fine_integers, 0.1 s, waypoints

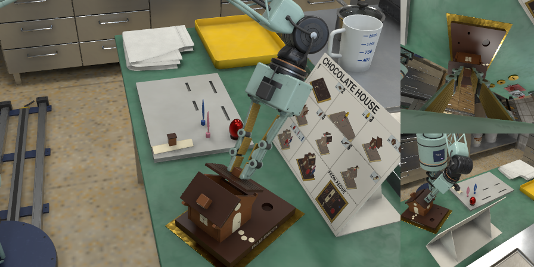R 804 -428 150, -49 -30 -82, 53 -85 0, 25. Camera 512 -1253 909, 18 78 -61, 97 -23 0
80434,-42754,14971,27387,7819,-8648,2482

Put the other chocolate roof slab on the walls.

80268,-42809,14918,27373,7868,-8730,1945
